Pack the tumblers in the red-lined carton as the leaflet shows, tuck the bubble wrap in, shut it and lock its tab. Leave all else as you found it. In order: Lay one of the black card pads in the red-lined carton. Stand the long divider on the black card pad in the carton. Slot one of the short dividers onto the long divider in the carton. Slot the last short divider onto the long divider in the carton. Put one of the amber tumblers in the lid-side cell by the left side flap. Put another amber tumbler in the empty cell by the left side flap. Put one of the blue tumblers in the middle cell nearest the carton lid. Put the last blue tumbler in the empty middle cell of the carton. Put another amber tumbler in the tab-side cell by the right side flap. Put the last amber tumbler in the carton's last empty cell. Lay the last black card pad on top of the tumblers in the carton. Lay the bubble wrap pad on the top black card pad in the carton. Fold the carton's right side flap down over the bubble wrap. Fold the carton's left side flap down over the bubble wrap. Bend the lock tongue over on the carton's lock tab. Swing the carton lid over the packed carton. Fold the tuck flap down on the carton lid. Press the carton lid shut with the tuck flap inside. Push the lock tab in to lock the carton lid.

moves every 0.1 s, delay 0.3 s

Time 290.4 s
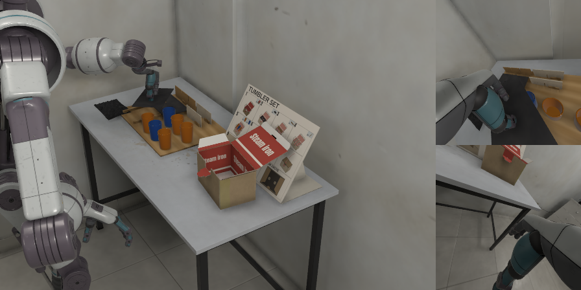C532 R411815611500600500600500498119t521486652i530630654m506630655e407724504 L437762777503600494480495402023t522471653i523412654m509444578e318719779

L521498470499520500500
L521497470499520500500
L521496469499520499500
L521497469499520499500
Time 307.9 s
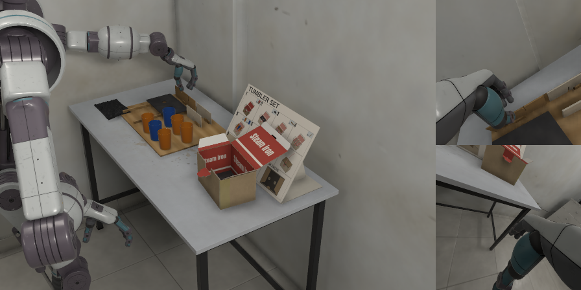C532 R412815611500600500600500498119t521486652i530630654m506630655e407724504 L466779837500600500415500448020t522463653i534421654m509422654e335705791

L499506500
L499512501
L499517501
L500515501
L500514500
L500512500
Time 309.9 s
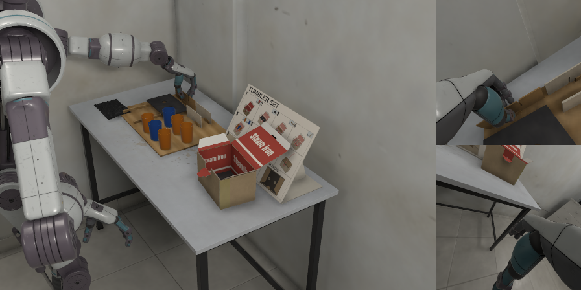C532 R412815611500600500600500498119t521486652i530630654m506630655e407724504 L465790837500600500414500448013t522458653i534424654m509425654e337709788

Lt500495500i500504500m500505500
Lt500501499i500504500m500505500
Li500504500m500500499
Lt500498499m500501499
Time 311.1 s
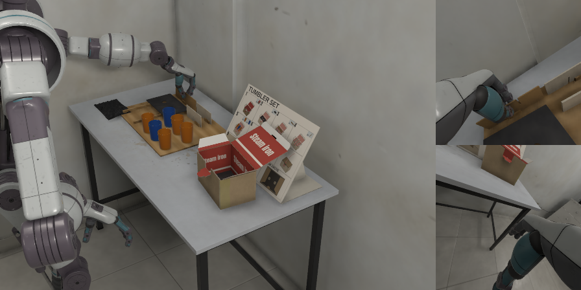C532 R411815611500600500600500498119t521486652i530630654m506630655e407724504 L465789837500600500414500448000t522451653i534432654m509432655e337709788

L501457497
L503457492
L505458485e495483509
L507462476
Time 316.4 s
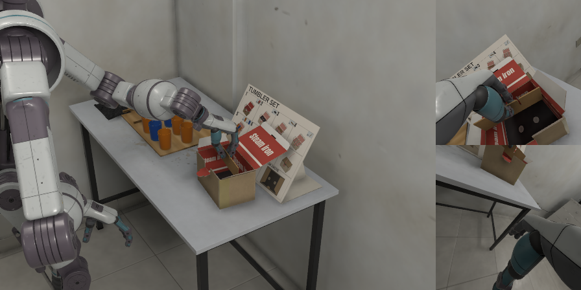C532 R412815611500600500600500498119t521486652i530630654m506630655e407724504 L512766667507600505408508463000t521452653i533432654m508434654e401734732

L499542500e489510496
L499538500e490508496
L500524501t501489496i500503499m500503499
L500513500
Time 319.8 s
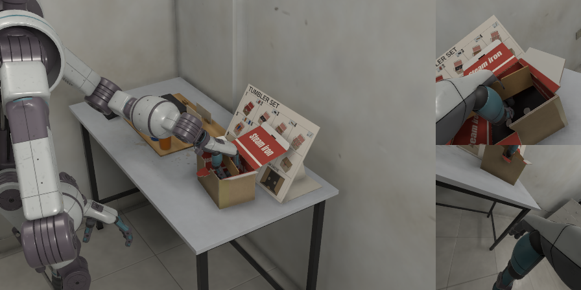C532 R412815611500600500600500498119t521486652i530630654m506630655e407724504 L513788668507600506408509463005t521455653i533429654m509429654e396739729

hold
hold
hold
hold
L500501500
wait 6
L499502500i500499500m500499500
L498501500499500500500t501504500i500496500m500496500
L498497500t501507500i500493500m500493500
L500492500t500506500
L501488500500499500500
L501485500501499502500
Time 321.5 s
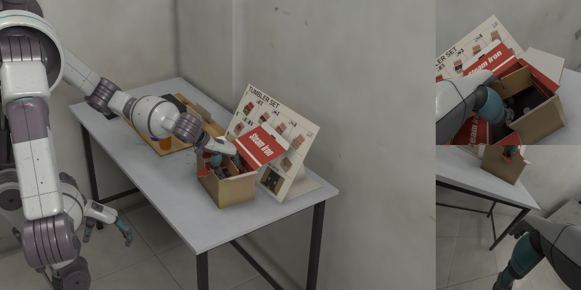C532 R412815611500600500600500498119t521486652i530630654m506630655e407724504 L512788667507600505407508463010t521457653i533427654m509427655e395739729

L501485500503499503500
L502483499503499504500
L501484499503498504500
L501483499503498505500e516491496
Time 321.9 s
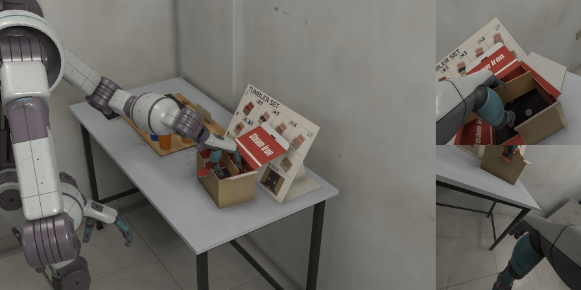C532 R412815611500600500600500498119t521486652i530630654m506630655e407724504 L512783668505600506408507462019t521462653i533422655m509422655e396739729

L501484499504498505500
L502482499504498505500
L501484498504498505500
L501484499504498504500
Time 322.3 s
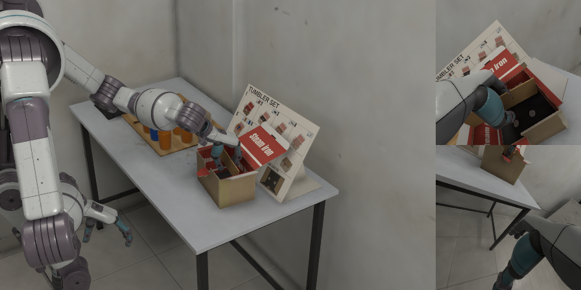C532 R411815611500600500600500498119t521486652i530630654m506630655e407724504 L512776667500599510408504460020t521462653i533422655m509422655e401736728

L501485499503499504500
L501487499503499504500
L501491500
hold
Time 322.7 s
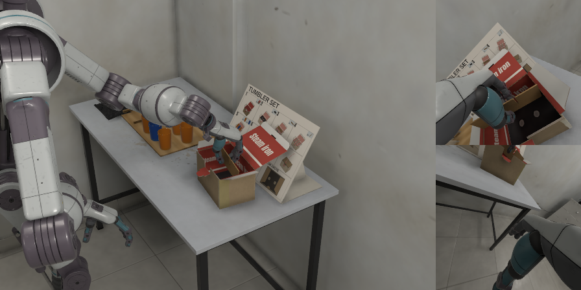C532 R412815611500600500600500498119t521486652i530630654m506630655e407724504 L513770667494599516409501458020t521462653i533422655m509422655e407733725

hold
hold
hold
hold
hold
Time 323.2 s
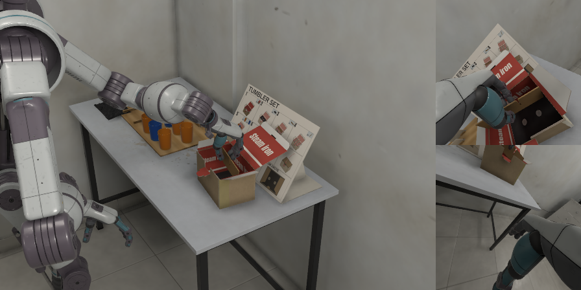C532 R412815611500600500600500498119t521486652i530630654m506630655e407724504 L513767667491598518410499457020t521462653i533422655m509422655e410731724

Lt500496500i500503500m500504500
Lt500495500i500505500m500506500
Lt500495500i500505500
Lt500496500i500505500m500506500
Lt500496500i500505500m500506500
Lt500496500i500505500m500506500
Lt500496500i500505500m500505500
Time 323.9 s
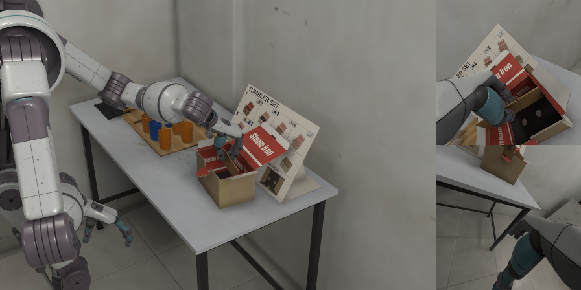C532 R412815611500600500600500498119t521486652i530630654m506630655e407724504 L513767667491598518410499457010t521458653i533426655m509427655e410731724

Lt500500499m500501499
Lt501495498i500502499m500503498
Lt501490497i499503498m499505497
Lt501486496i499504498m499507497
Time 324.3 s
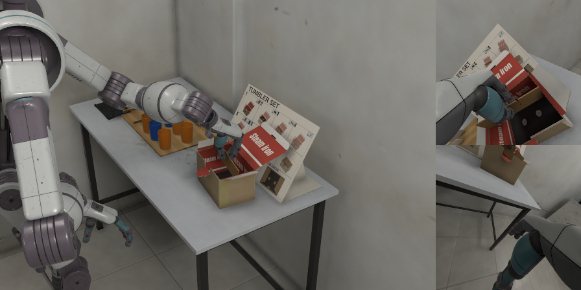C532 R412815611500600500600500498119t521486652i530630654m506630655e407724504 L513767667491598518410499457001t521454653i534432655m509433655e410731724

Li499505498
Li499506498
hold
hold
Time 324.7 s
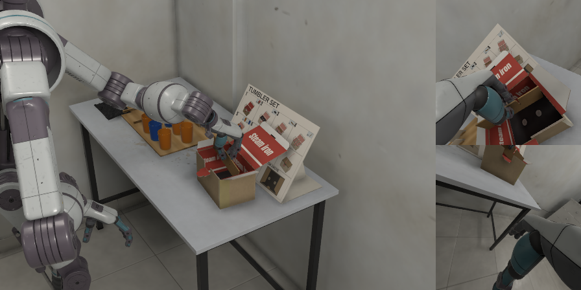C532 R412815611500600500600500498119t521486652i530630654m506630655e407724504 L513767667491598518410499457000t522452653i534433654m509434655e410731724

L500496500499500500500
L500492501498500499500
L499489502495500497500
L498488503493501496500
L497488504492501496500e489502514
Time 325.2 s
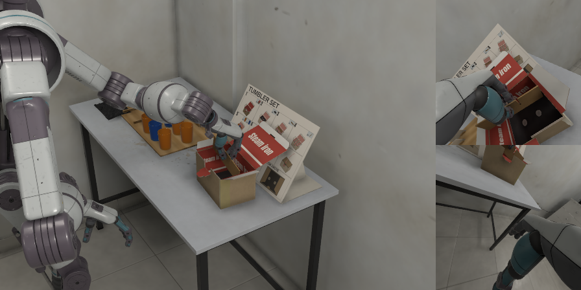C532 R412815611500600500600500498119t521486652i530630654m506630655e407724504 L513766667491598517410499457000t522452653i534433654m509434655e410731724

L498487504492501495500e490502514
L498488503492498496500
L498490502494495497500
L500490501496489498500
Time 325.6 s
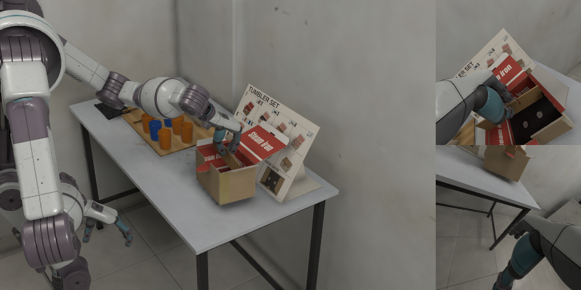C532 R412815611500600500600500498119t521486652i530630654m506630655e407724504 L512762668495599509409500458000t522452653i534433654m509434655e407732727

L500493499499486499500
L500496499500486500500
L500497499501488500500
hold
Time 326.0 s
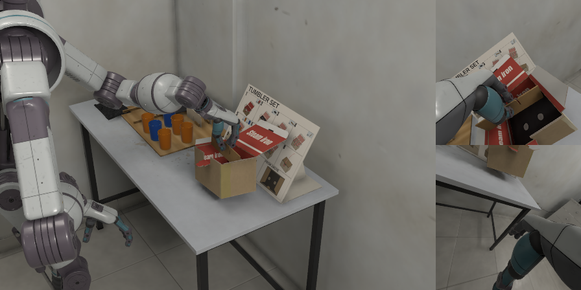C532 R412815611500600500600500498119t521486652i530630654m506630655e407724504 L512757668500600500412500452000t521452653i534433654m509434655e404734728

hold
hold
hold
L500499500
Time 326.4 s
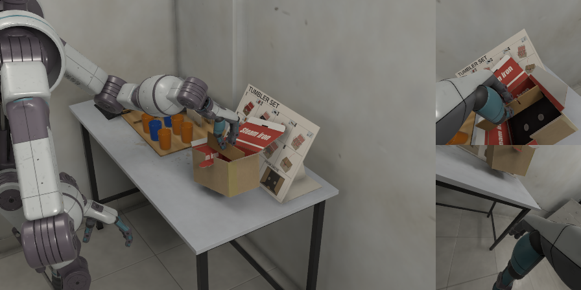C532 R412815611500600500600500498119t521486652i530630654m506630655e407724504 L512756668500600500421500439000t522452653i534433654m509434655e406735723

hold
hold
L500500500
hold
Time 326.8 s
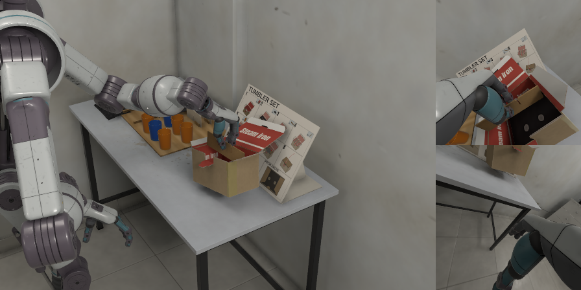C532 R412815611500600500600500498119t521486652i530630654m506630655e407724504 L512756668500600500421500439000t522452653i534433654m509434655e406735723

hold
L501504499503504502500
L502509498506508505500
L503513497509511507500
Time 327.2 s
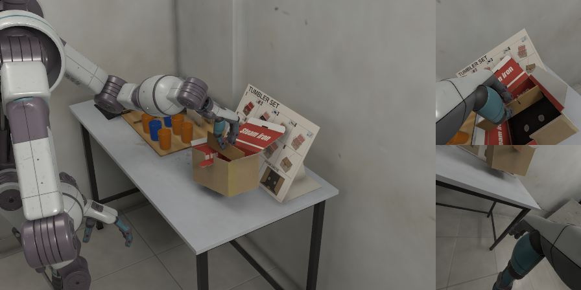C532 R412815611500600500600500498119t521486652i530630654m506630655e407724504 L512756668500600500421500439000t522452653i534433654m509434655e406735723

L503514496509513507500e511489504
L502514496508511505500e508491504
L501510498505508504500
L500509498502504502500
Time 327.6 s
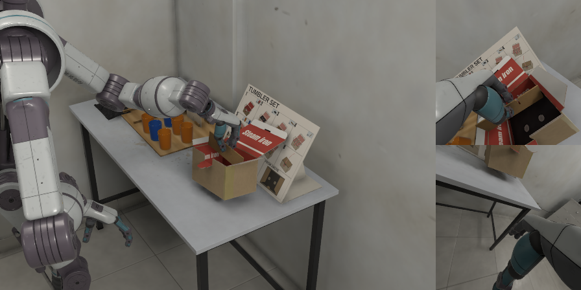C532 R411815611500600500600500498119t521486652i530630654m506630655e407724504 L512759668495600508416500446000t522452653i534433654m509434655e409733723

L500508499501502501500
L500508500
L500506500
L500504500
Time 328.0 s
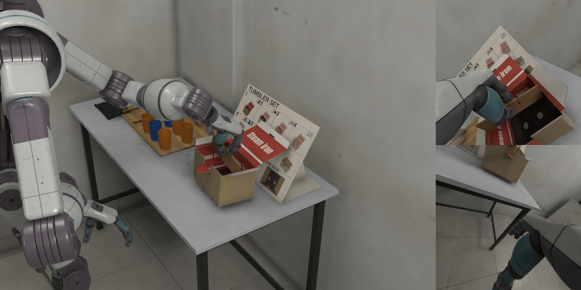C532 R412815611500600500600500498119t521486652i530630654m506630655e407724504 L513764667490598517410499456000t522452653i534433654m509434655e411730724

hold
hold
hold
hold
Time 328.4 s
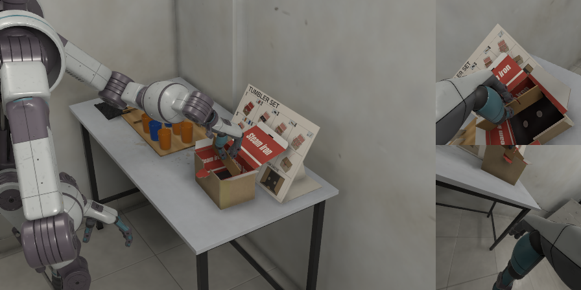C532 R412815611500600500600500498119t521486652i530630654m506630655e407724504 L513767667490598518410499457000t521452653i534433654m509434655e411731723

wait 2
R506493502t500503501i500497501m500497500 Lt500494498i499503499m500503498
R513484505t500506501i500493501m500493500 Lt500501500i500501500m500501500
R524472509t500510501i500491501m500490500 Li500499500m500499500
R531464511t500506500i500496500m500490500 L500500501499500500500
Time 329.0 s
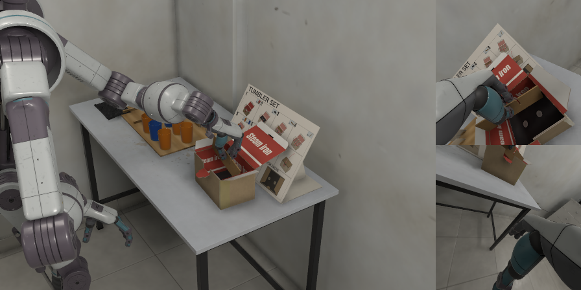C532 R411815611500600500600500498119t521486652i530630654m506630654e407724504 L513767667490598518410499457000t521452653i534433654m509434655e411731723

R537458513t500505500i500496500m500495500e524490501 L499500503496499498500t500500499i500499500m500499500
R538457513501499500500t500501500i500499500m500499500e527488502 L498499506493498496500t500501500i500498500m500498500
R542458514502497500500t500507501i500496500m500498500e528484500 L497498509490498494500t500505500i500494500m500494500
R543462514503496500500t500502500i500500499e528481497 L496497511488498493500t500506501i500494500m500492500
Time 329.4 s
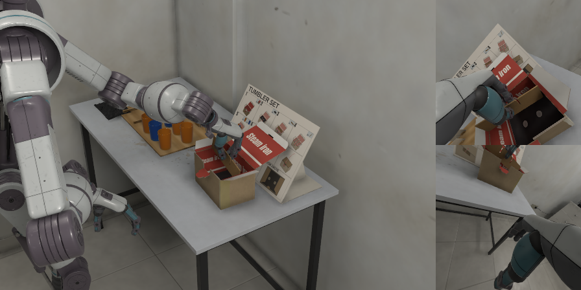C532 R421803614500600500600500498103t522496653i530621655m506619654e411721504 L513767667490598517410499457001t521454653i534432655m509433655e410731724

R547464514505494500500i500501500m500499500 L496497510489497494500m500494500
R548468514507492500500i500499500 L497499507491498496500t500501500
R551470514508490501500i500498500 L498500503495499498500
R552472513509489501500
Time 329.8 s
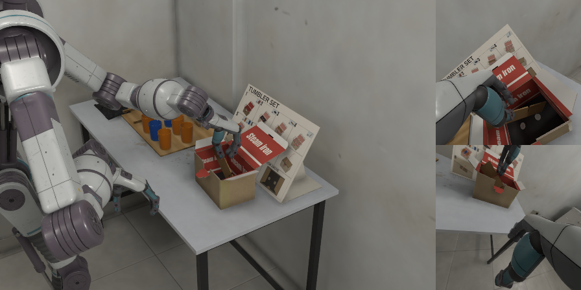C532 R438787620500600503600500502097t522500653i530618654m506617654e422715503 L512766670498600503411500454012t521459653i534426655m509426655e404734728

R553473513510488501500e523458488
R553474514511488500500e521459489
R554474514511488500500
R554474514511489501500
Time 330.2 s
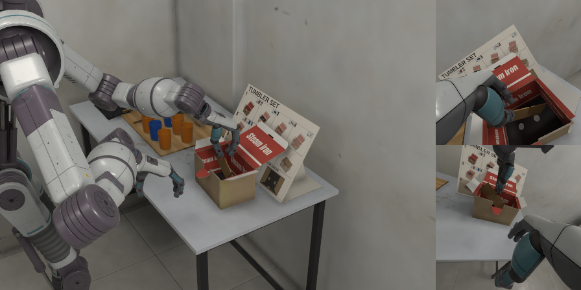C532 R458775625497599513599501516097t522499653i530616655m506617654e433703500 L511765671501600497412499453014t521459653i534425655m509424655e399736731

R554476514510489501500
R554478515510489501500
R553483516509491500500
R553489518508493500500
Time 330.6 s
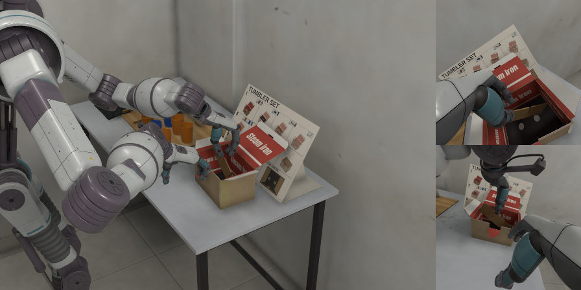C532 R480764632493596526595498532097t522499653i530617654m506617654e440689497 L511765671501600497412499453014t521459653i534425655m509424655e399736731

R549498520505496500500e519508519
R545504520503498500500
R534507517502499499500
R523508512 L500501500
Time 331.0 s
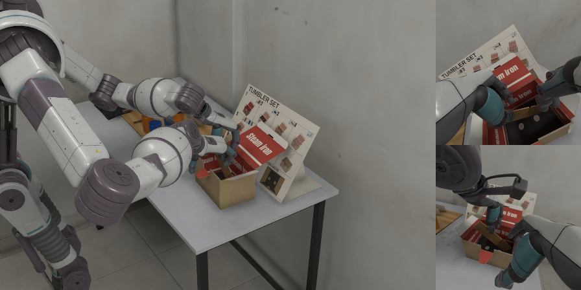C532 R500758639488593534590495544097t522499653i530617654m506617654e446685500 L511766671501600497412499453014t521459653i534425655m509424655e399736731

R511505506
hold
hold
hold
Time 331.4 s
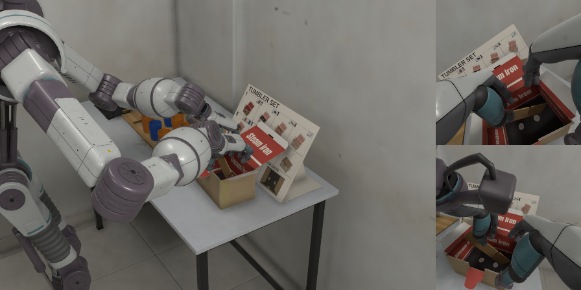C532 R513760645488592536589494545097t522499653i530617654m506617654e453690508 L511766671501600497412499453014t521459653i534425655m509424655e399736731

hold
hold
hold
R496495493 Lt500503500i500497500m500498500
R491490485
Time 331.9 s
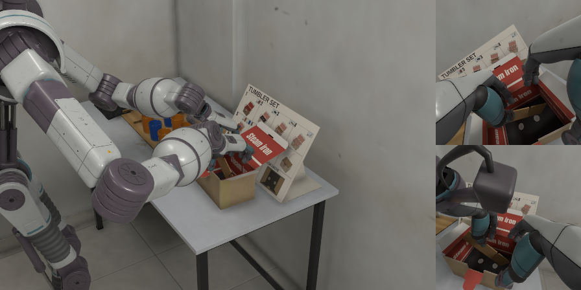C532 R513760645488592536589494545097t522499653i530617654m506617654e453691508 L511766671501600497412499453014t521459653i534425655m509424655e399736731

R484484474
R477483468499501500500
R467489467497503500500
R458499473495505501500
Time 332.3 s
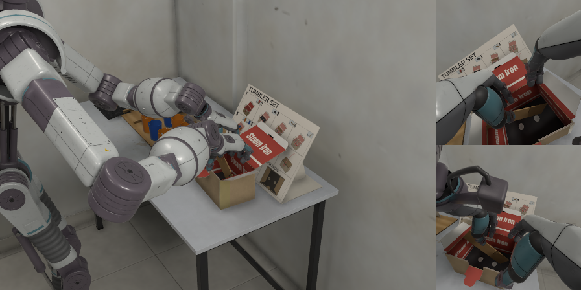C532 R511758641489593536589493545097t522499653i530617654m506617654e452688506 L511766671501600497412499453018t521461653i534423655m509423655e399736731

R451514481493508501500
R450522488492510500500e490506495
R448527492491510500500 L502502498504499502500
R449527493491510500500 L503505495509499505500
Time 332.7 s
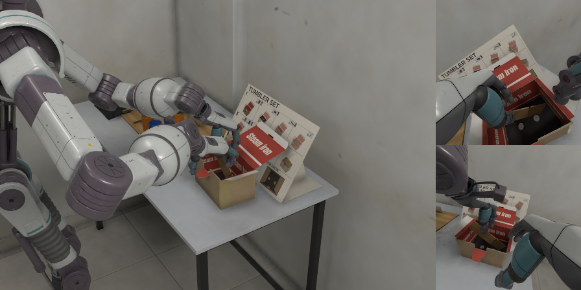C532 R497755629490594533591495540097t522499653i530617654m506617654e444678495 L511766671501600497412499453019t521462653i534422655m509423655e399736731

R449528493491511500500 L505506492513499508500
R449529492491511500500 L505509491515499510500
R448529492490511500500 L506509491516499511500e531484477
R448529493490510499500 L505509492516499511500e530483476
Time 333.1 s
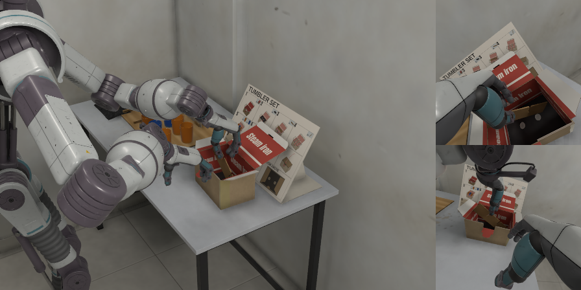C532 R477765626495597523596498527097t522499653i530617654m506617654e440682494 L512767670497600504412499452019t521462653i534422655m509423655e402735729

R449530493491510499500 L505509493515499510500e527484475
R449531493491509500500e480543516 L503511493514499509500
R451533491492508500500e479539514 L502511497510499506500
R453535491493507500500e476535512 L499512501505500503500
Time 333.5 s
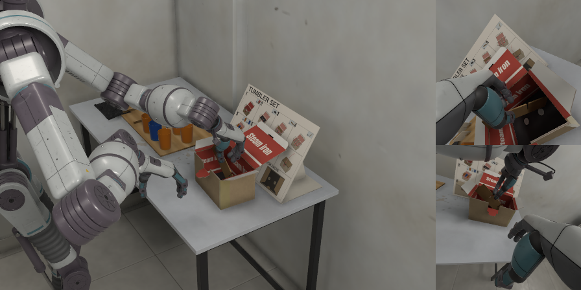C532 R457776622499599512599500512097t522499653i530617654m506617654e434697497 L513770668482595525413497450019t521462653i534422655m509423655e414730719

R454537490495506500500e473529508 L497513505502500501500
R456537490496504500500e473523506 L497509505
R457540487e474517502
R460541487498501500500e476515501
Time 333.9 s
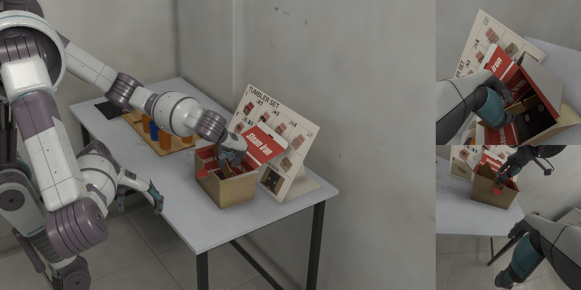C532 R438789618500600503600500501097t522499653i530617654m506617654e425712502 L513775667474590536414496449019t521462653i534422655m509423655e419727712

R463540487e478512500
R467536489e481510501
R475528491 L500501500
R483518495
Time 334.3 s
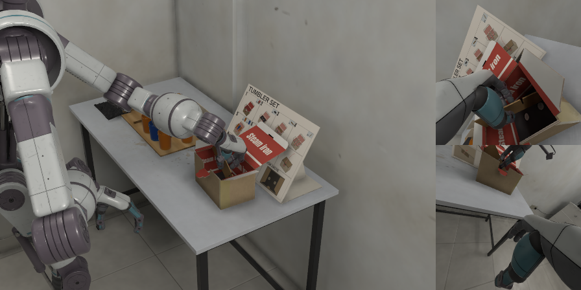C532 R421805613500600500600500498097t522499653i530617654m506617654e415720504 L512777669475590536414497449019t521462653i534422655m509423655e418728713

R492509497
Lm500499499
hold
hold
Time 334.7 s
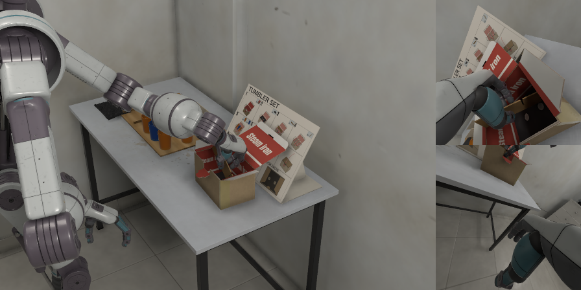C532 R411815610500600500600500498097t522499653i530617654m506617654e408723504 L513777668475590536414497449019t521462653i534422655m509423655e418728713

hold
Li500501500m500499501
Lt500496500i500505500m500503501
Lm500504500
Lt500496500i500506500m500505500
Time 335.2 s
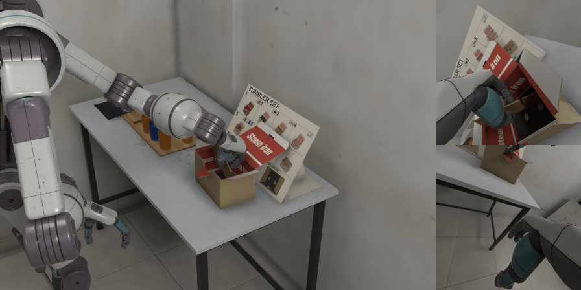C532 R411815610500600500600500498097t522499653i530617654m506617654e408723504 L513777668475590536414497449019t521462653i534422655m509422654e418728713

Lt500496500i500506500m500505500
Li500506500m500505500
Lt500497500i500506500m500505500
Lt500496500m500505500
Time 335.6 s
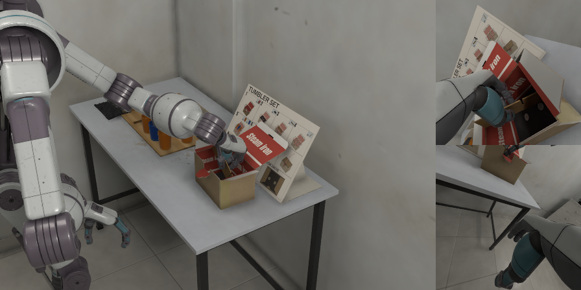C532 R412815610500600500600500498097t522499653i530617654m506617654e408723504 L513777668475590536414497449010t521458653i534428655m509426654e418728712

Lm500505500
Lt500497499i499503499m500501499
Lt501492497i498506498m500502498
Lt501487496i498508497m499504497
